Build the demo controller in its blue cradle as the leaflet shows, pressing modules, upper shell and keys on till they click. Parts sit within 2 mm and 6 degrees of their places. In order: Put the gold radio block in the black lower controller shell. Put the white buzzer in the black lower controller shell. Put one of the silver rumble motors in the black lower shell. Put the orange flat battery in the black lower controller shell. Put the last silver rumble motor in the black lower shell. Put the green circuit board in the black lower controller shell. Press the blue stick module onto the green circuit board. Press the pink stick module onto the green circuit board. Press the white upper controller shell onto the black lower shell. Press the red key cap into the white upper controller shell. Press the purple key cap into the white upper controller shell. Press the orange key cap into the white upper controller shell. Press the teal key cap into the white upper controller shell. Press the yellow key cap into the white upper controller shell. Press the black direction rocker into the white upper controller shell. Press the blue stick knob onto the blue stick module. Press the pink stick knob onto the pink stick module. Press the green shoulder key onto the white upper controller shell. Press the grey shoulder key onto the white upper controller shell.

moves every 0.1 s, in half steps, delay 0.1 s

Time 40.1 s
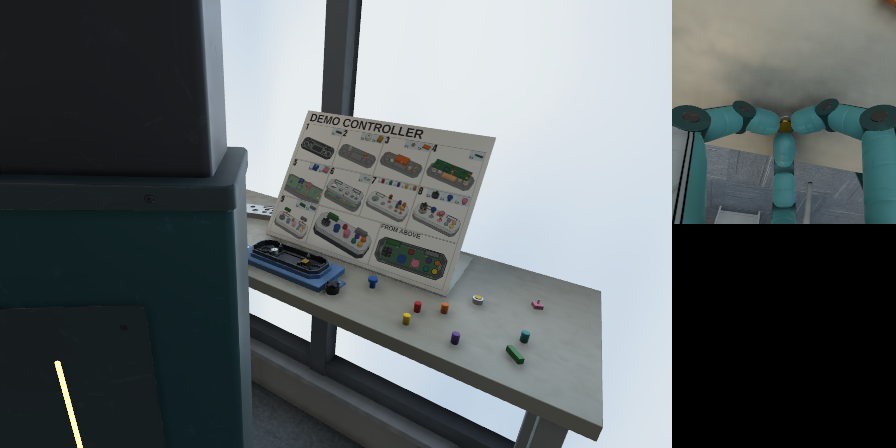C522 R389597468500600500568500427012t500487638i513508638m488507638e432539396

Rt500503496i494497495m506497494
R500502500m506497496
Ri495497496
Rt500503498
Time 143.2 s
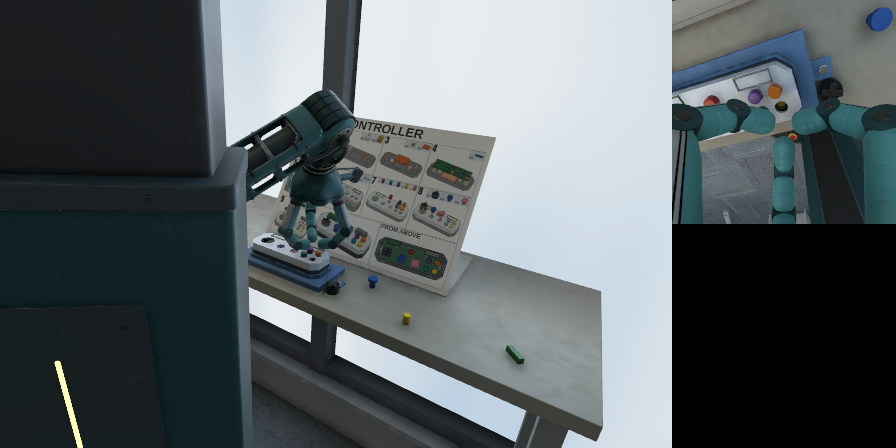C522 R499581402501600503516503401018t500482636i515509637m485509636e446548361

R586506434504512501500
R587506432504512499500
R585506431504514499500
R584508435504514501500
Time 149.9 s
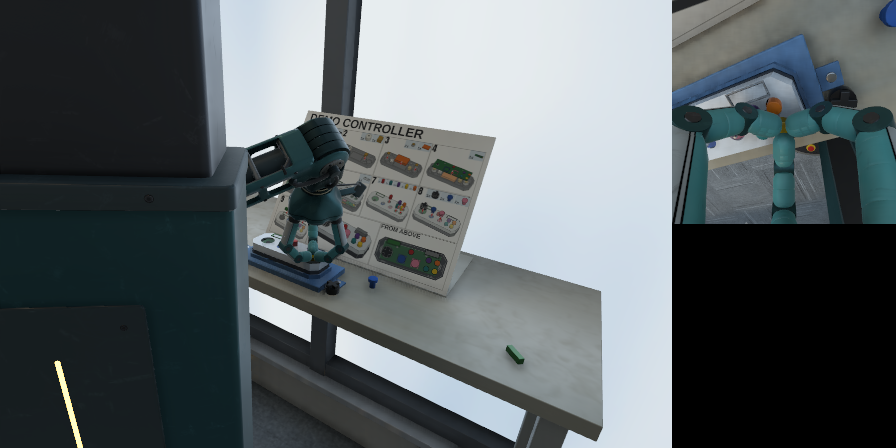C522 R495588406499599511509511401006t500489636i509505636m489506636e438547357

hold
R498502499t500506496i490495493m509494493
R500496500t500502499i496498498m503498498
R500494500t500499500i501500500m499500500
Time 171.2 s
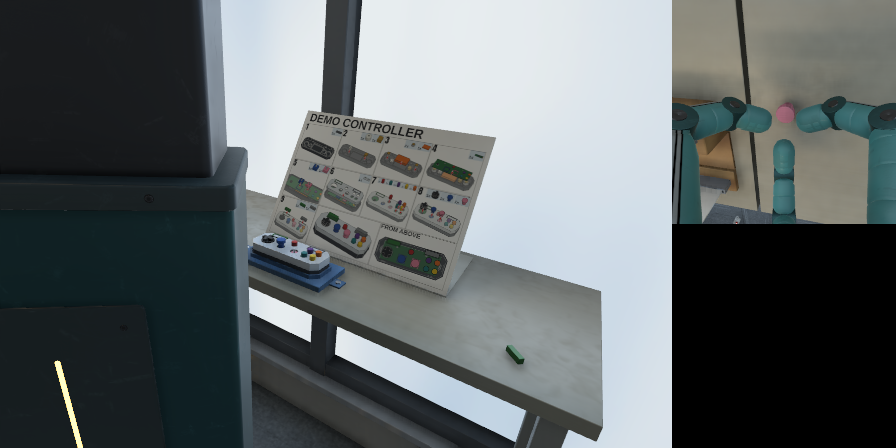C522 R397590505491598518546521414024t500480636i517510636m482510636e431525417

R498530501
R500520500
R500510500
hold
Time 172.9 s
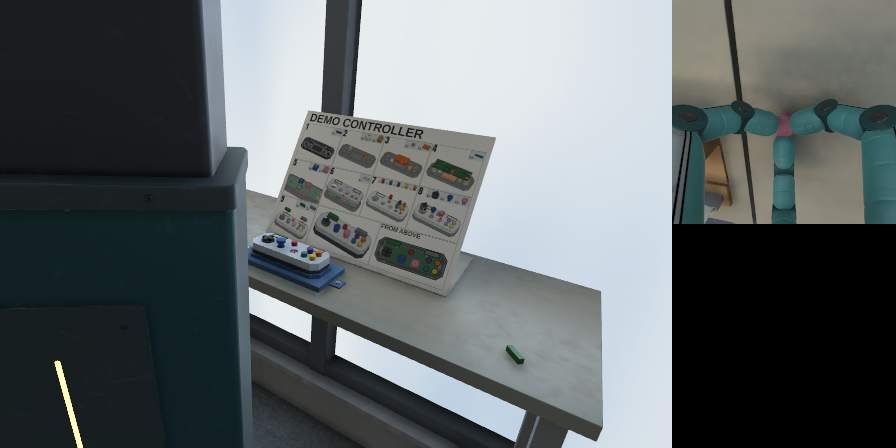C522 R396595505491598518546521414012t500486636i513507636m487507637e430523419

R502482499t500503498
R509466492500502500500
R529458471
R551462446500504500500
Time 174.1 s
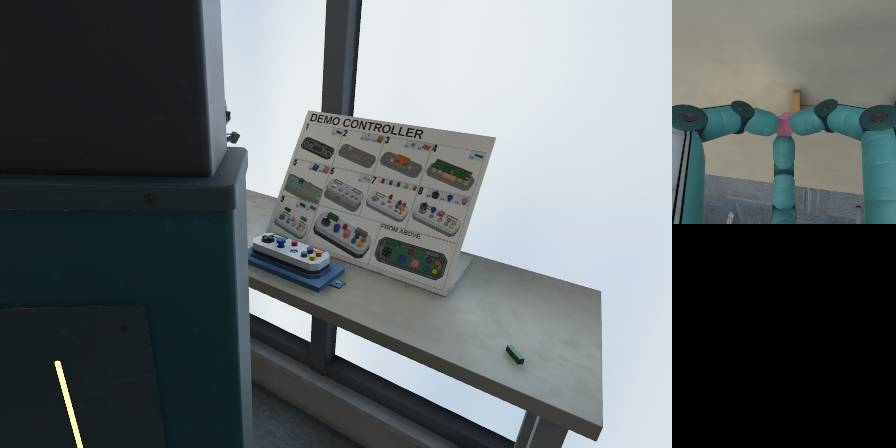C522 R428583472491598519542521412012t500486636i513507636m487507637e446545384

R581492418
R581494418498502499500
R581494418498502499500
R581494418498504499500
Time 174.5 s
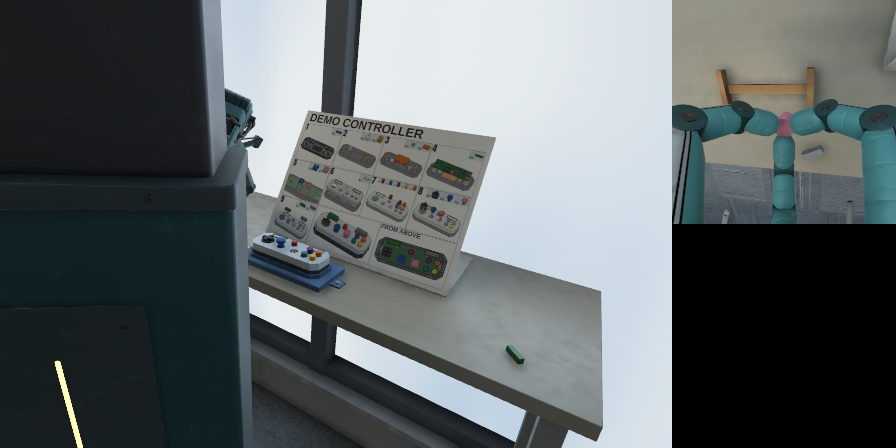C522 R445581455491598519540521411012t500486636i513507636m487507637e450548368

R581494418
R581494418498502499500
R583494418499504498500
R583494418
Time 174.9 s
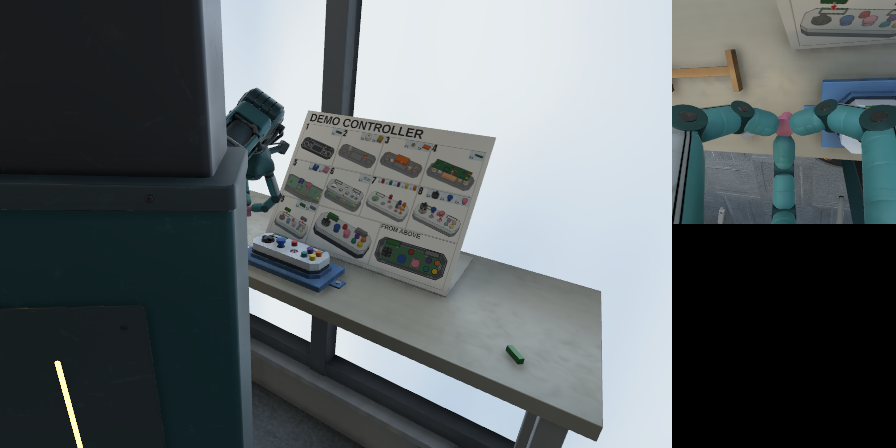C522 R461579438491598519538521410012t500486636i513507636m487507637e446548356

R581494418498504499500
R581496416
R577502425498502499500
R567508435498502499500
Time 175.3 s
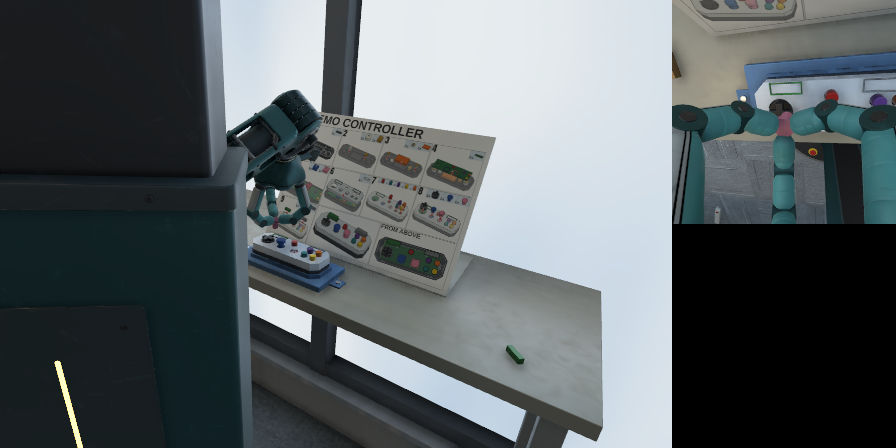C522 R478578421492598520535521409012t500486636i513507636m487507637e440547354

R547516455498502499500
R524522476i496496497m505496496
R509518492498502499500
R502508499i496496497m505496496
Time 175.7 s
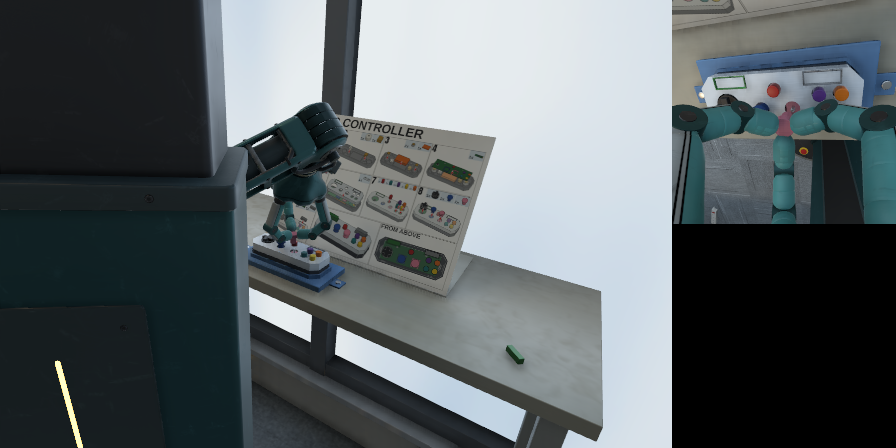C522 R486581413492598520534521409012t500486636i513507636m487507637e440548357

Ri496496497m505496496
Ri496496497m505496496
Ri496496497m505496496
R502502501i496496497m505496496
R502504501i496496497m505496496
R502506501i496496497m505496496
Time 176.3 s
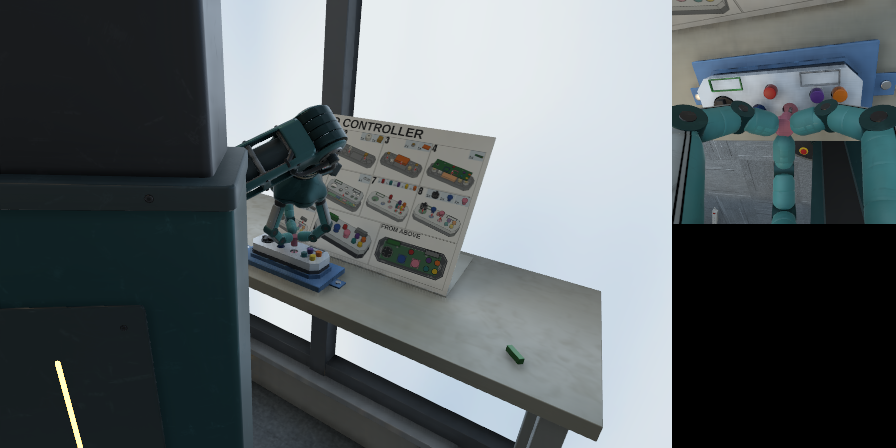C522 R486582413492598519534521408012t500486636i513507636m487507637e440548357

R502506501i496496497m505496496
R502508501i496496497m505496496
R500508500i496496497m505496496
R500508500i496496497m505496496
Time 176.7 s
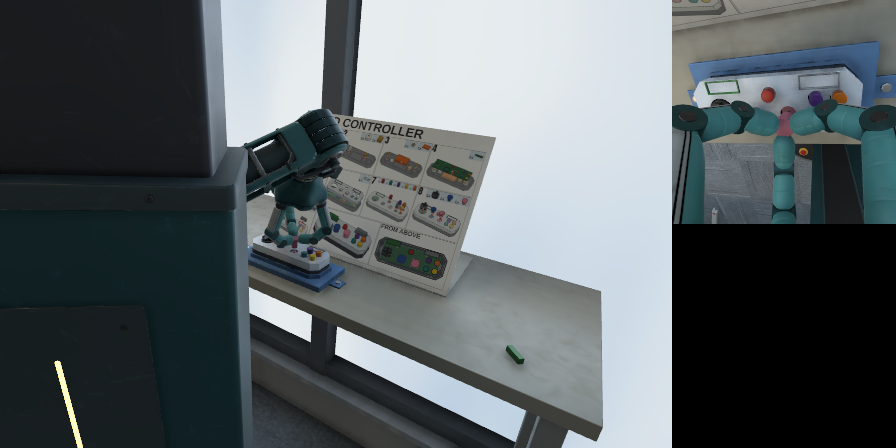C522 R486583413492598519534521408012t500486636i513507636m487507637e440548357

R500506500i496496497m505496496
R500504500i496496497m505496496
Ri496496497m505496496
Ri496496497m505496496
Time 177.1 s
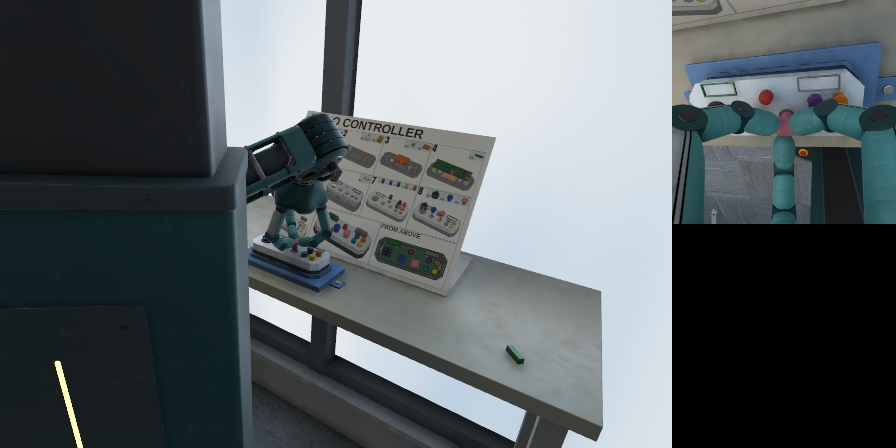C522 R486585413493598519534521408012t500486636i513507636m487507637e439547357

Ri496496497m505496496
Ri496495496m505495495
R500502500t500505497i493494494m508494493
R500506500i493493494m508493493
R499510498t500506497i493493494m508493493
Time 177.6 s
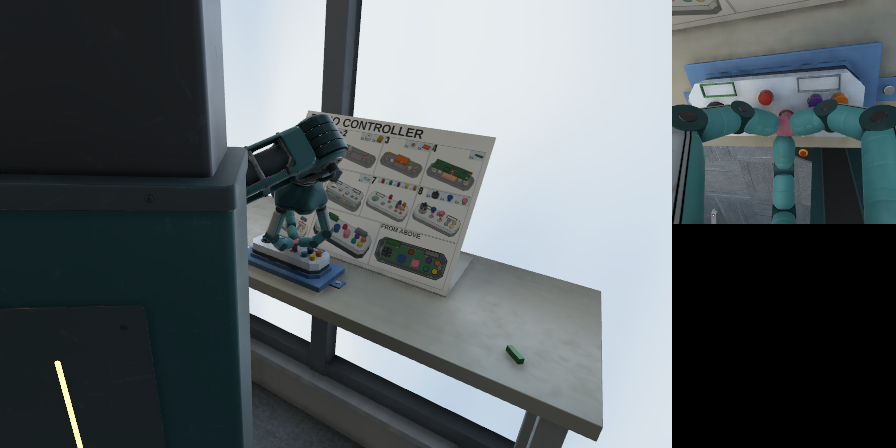C522 R486585413492598519534521408012t500486636i513507636m487507636e439547357

R499508498i493493494m508493493
R500506500i493493494m508493493
R500508500i493493494m508493493
Ri493493494m508493493
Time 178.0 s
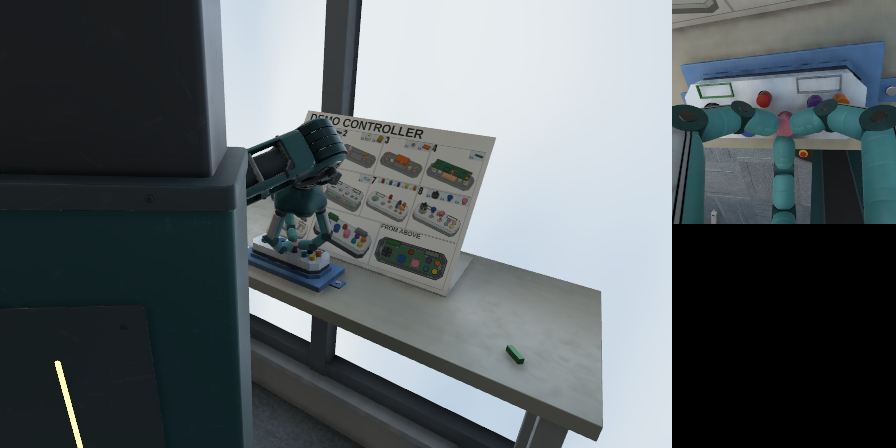C522 R486586413493598519534521408012t500486636i513507636m487507636e439547357

Ri493493494m508493493
Ri493493494m508493493
Ri493493495m508493494
Rt500505497i494494495m507494494
R500504500t500502499i497497498m503497498
R500500500t500499500i501500500m499500500
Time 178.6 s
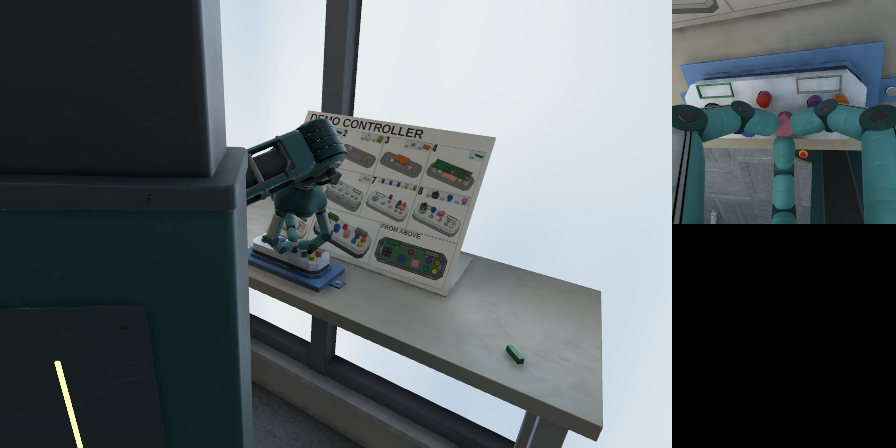C522 R486586413493598520534521408012t500486636i513507636m487507636e439547357

R500498500
R500494500t500498500i502501500m498501500
R500484500500502500500t500497500i503502500m497501500
R502474499500504500500t500497500
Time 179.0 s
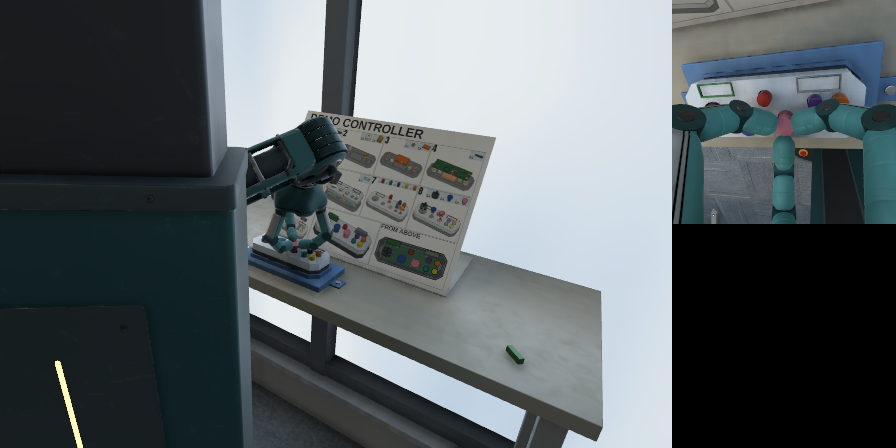C522 R486585413493598519533521408016t500484636i514508636m486508636e439547357

R524472484498514501500
R551476467493526504500
R574486453490534505500t500499500
R587496445491536503500
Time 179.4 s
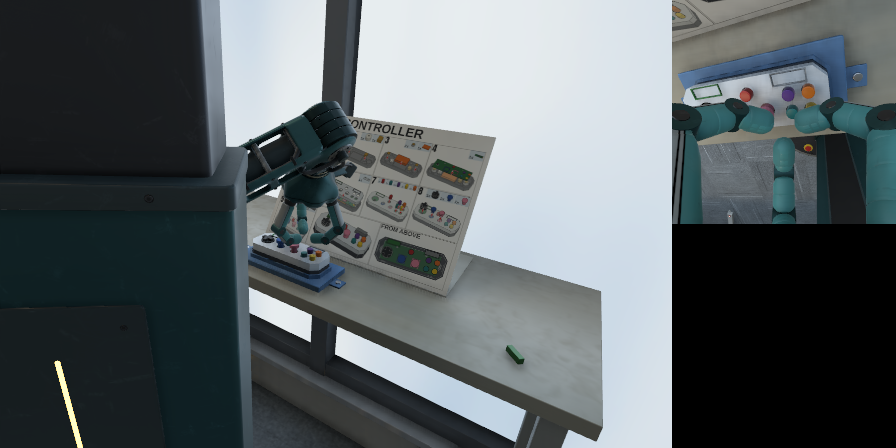C522 R495580407493598517518518403020t500482636i516509636m484509636e443548360

R594504438491536502500
R594506436491534502500
R594506436491534502500
R594506438491534502500
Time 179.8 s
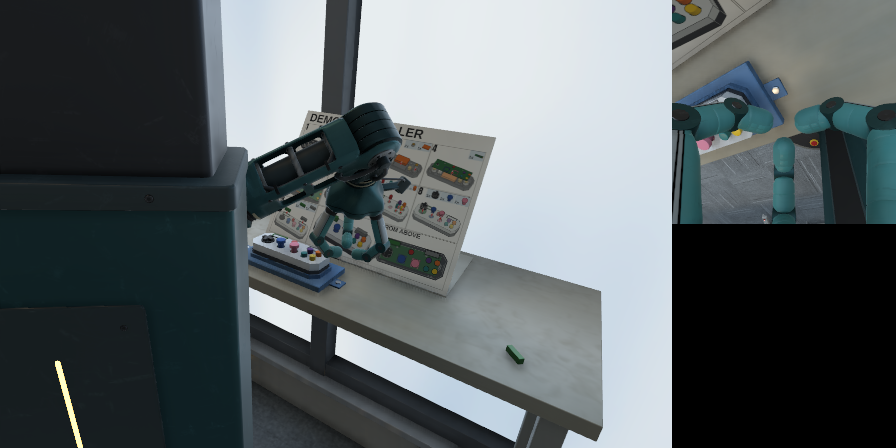C522 R512580396495599513496513401020t500481636i516509636m484509636e451548362

R595506439491534502500
R595506439492534500500
R594506438492532500500
R594506438492534500500
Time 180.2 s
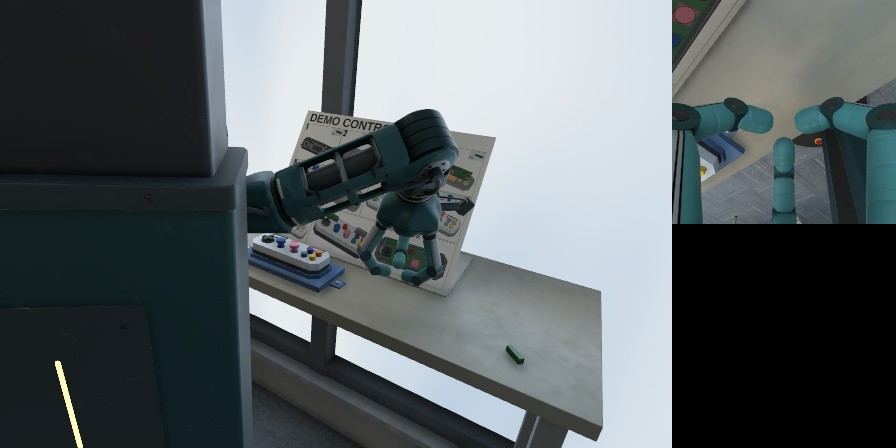C522 R532582383496599509472508404020t500481636i516509636m484509636e465547362

R594506438492534498500
R594506438492534498500
R594508438492534498500
R593510440492534498500
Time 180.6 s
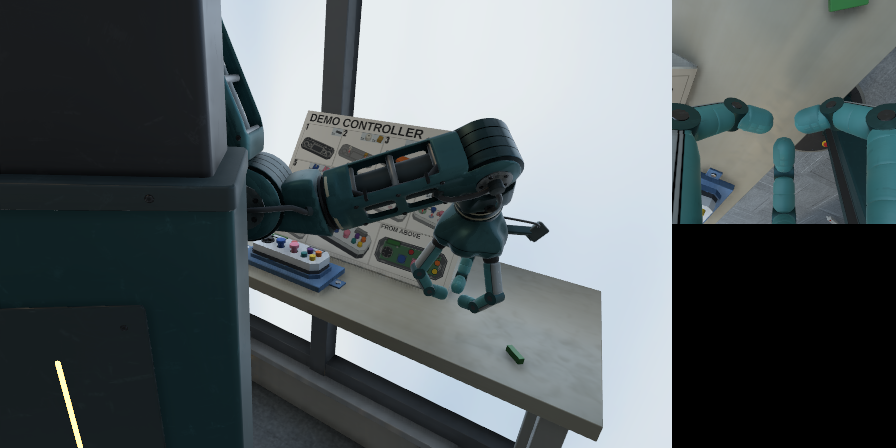C522 R551583370497600505450503414020t500481636i516509636m484509636e479543359

R587520445493534496500
R578528448493534496500
R555532464495528496500
R530532482497520497500
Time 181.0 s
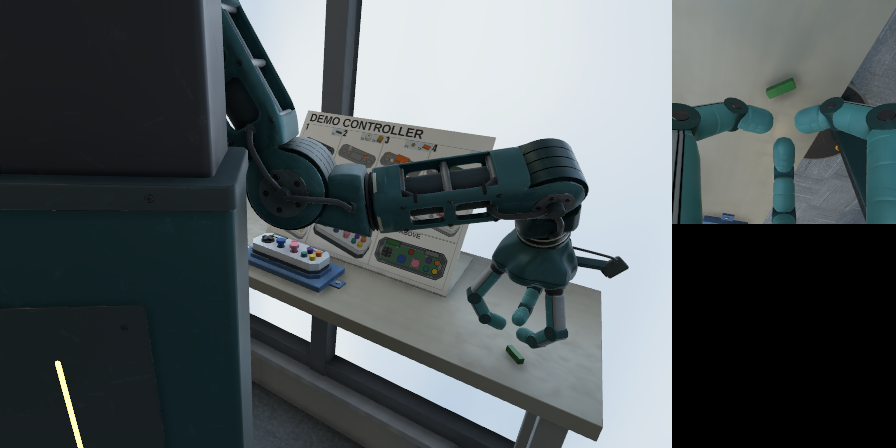C522 R569588358499600501430500428020t500481636i516509636m484509636e491537356

R510524495499510498500
R502510501499504498500
hold
hold
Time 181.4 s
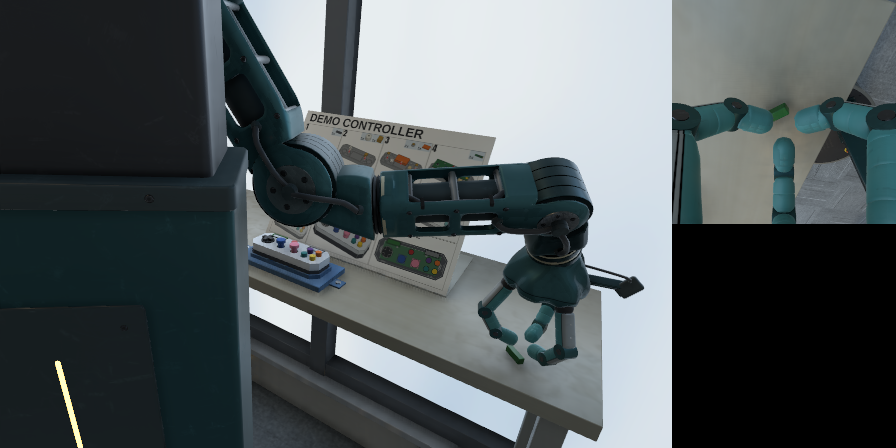C522 R571592357500600500425500433020t500481636i516509636m484509636e493536355

R498516501
R498530501
R498532501
R502520501
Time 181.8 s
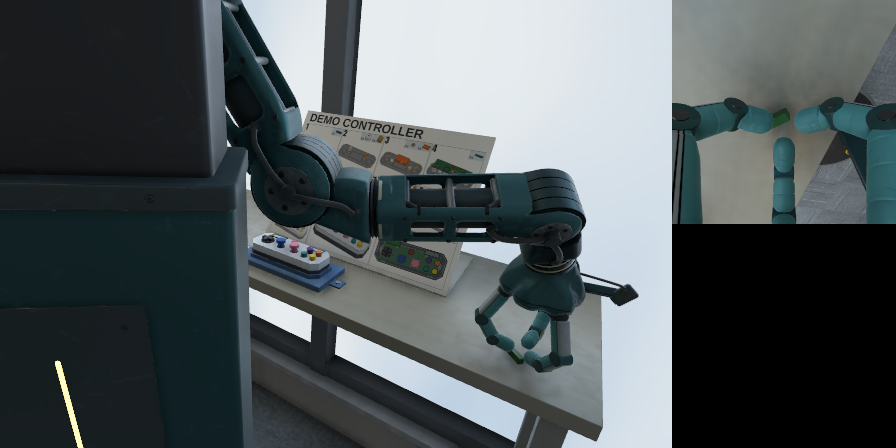C522 R571595357500600500425500433020t500481636i516509636m484509636e492536355

R500510500
hold
hold
R500500500
Rt500503500i498499500m502499500
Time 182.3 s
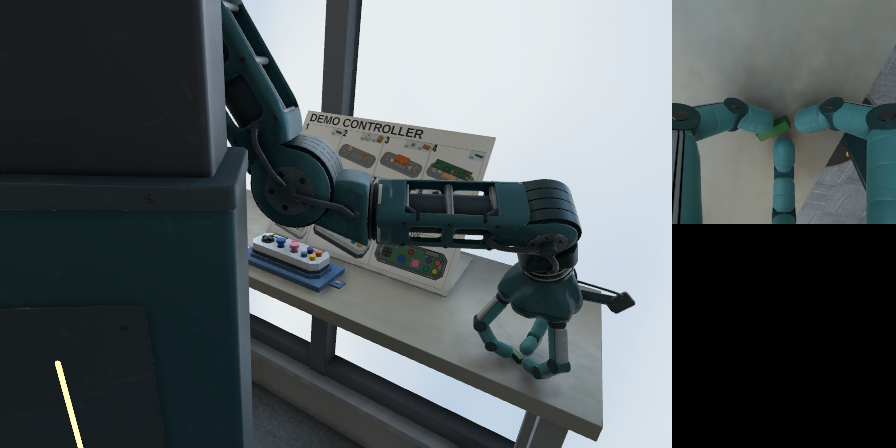C522 R571597357500600500426500433020t500481636i516509636m484509636e492536355

Rt500505500i496498500m504498500
hold
Rt500504500i496498500m504498500
Rt500504500i496498500m504498500
Rt500501500i496498500m502499500
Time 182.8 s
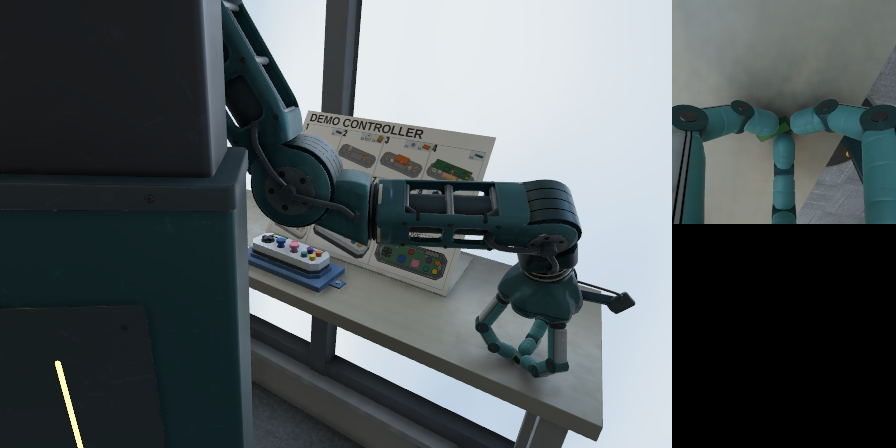C522 R571597357500600500426500433011t500486636i512507636m488507636e492536355

Rt500499500i496498500m500500499
Ri496498500
Rt500502499i499499499m503498498
Rt500504498i497498497m506497497
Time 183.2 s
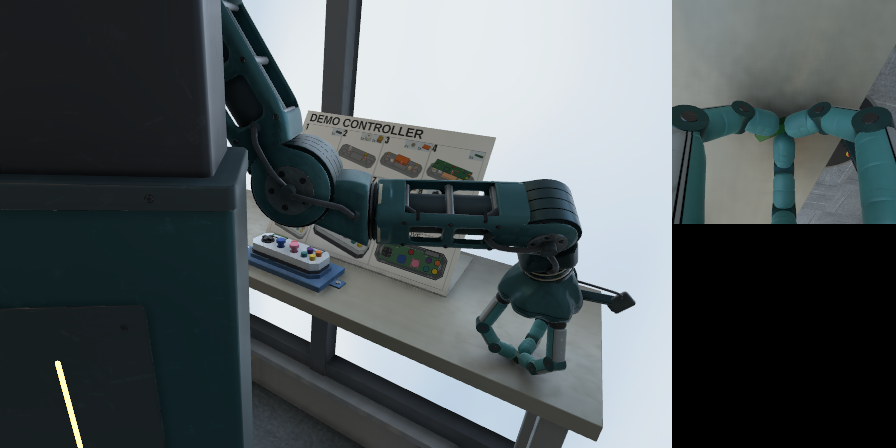C522 R571597357500600500426500433008t500486637i508505636m488507636e493536355

hold
Rt500503498i500500499m504498498
Ri499500499
Rt500504498m505497497
hold
R500498500
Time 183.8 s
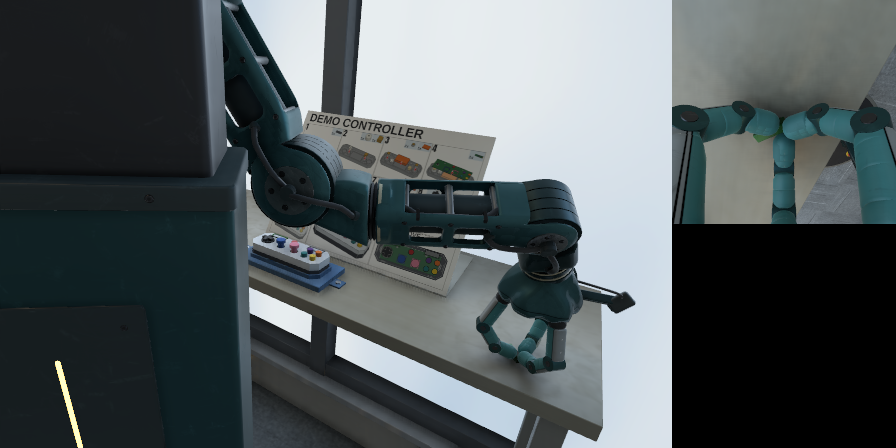C522 R571597357500600500426500433007t500486637i507504635m489507637e493536355

R498484501500498500500
R492468506500494500500
R467456526500486500500
R440456547500480500500
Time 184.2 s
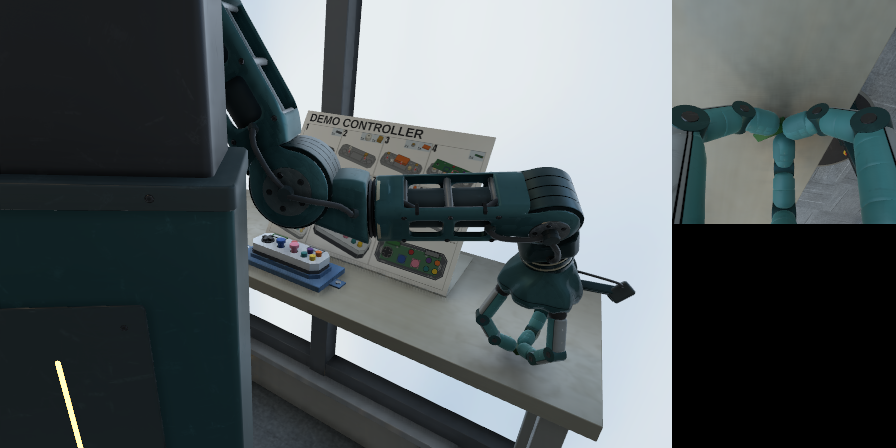C522 R570593358500600500428500431007t500487637i507504635m489507637e492537355

R419466561500478500500t500504497
R411478567499478502500m506497496
R408486571499478502500t500505496i498499499
R409490569499478502500m507496495
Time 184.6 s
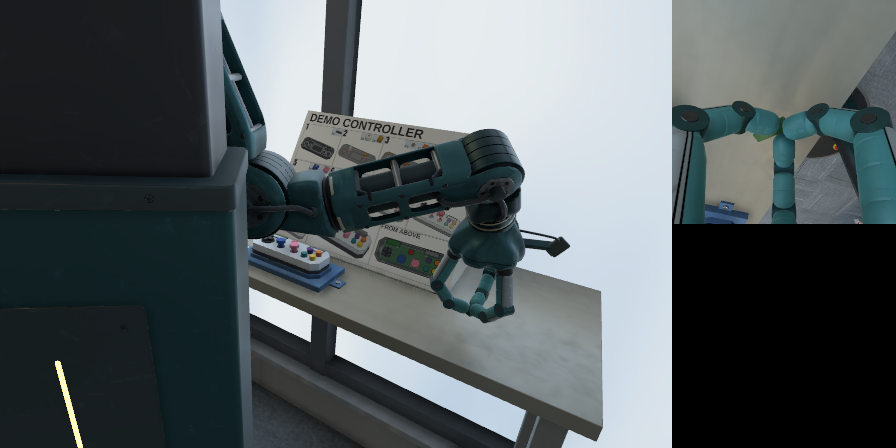C522 R553586371501600500439500421007t500486637i507504635m489507637e480543360

R409492569501480502500
R408492571501480502500
R408490571502480501500
R409490567502480501500
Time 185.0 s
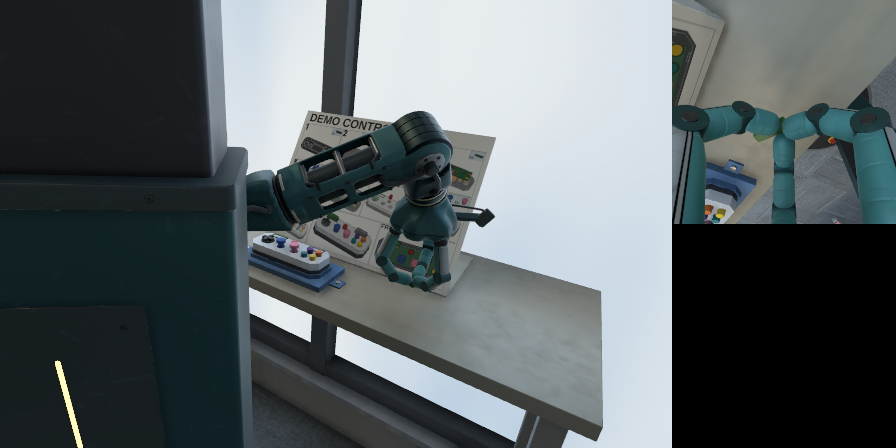C522 R534585385501600500451500413007t500486637i507504635m489507637e465547363

R409490567501480502500
R409490569499480502500
R410490569499480502500
R411492569502480501500
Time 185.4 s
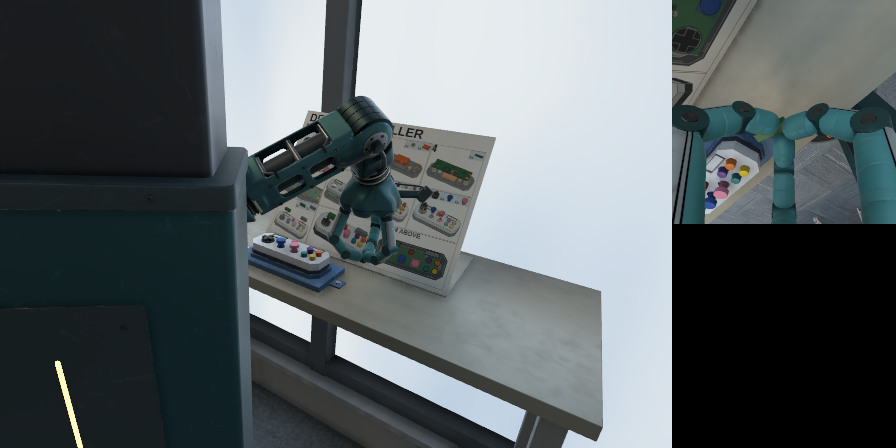C522 R515582399501600499465499406007t500486637i507504635m489507637e452548363

R411490569502480501500
R409490569501480502500
R411492569501478502500
R411496567501478502500
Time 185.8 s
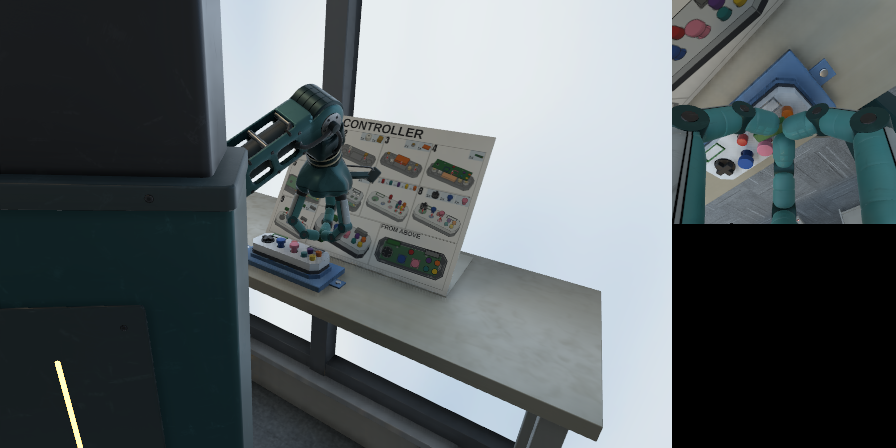C522 R497580413500600499479499402007t500486637i507504635m489507637e445548359

R419502561502478501500
R433508551502480501500i499499500
R457516533501484502500
R483520516
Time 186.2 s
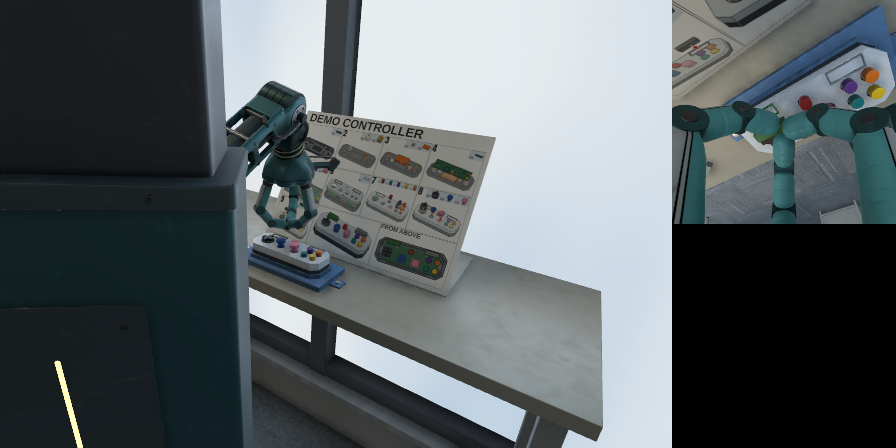C522 R481581424501600499494499400007t500486637i507504635m489507637e445548356

R496514505t500504497i501500500m505497496
R500506500502498501500
hold
Rt500503498i500500499m504498498
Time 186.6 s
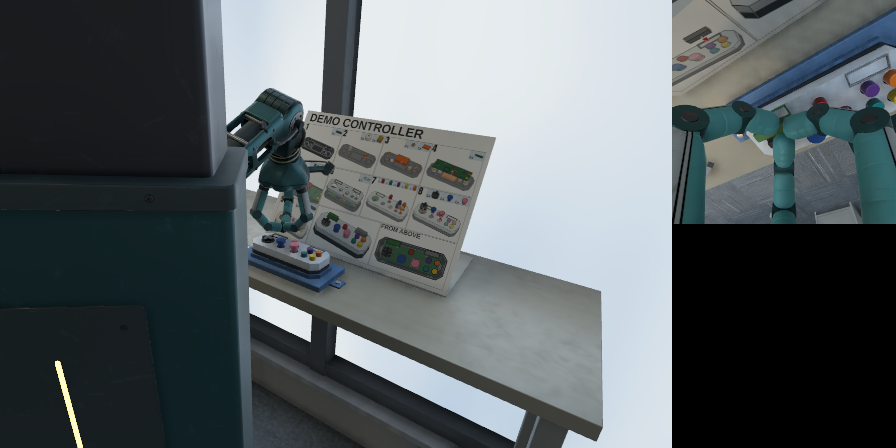C522 R480583426500600500496500400007t500486637i507504636m489507637e445548356

R500502500
R502508501
R501512502500498500500
R501512502500496500500
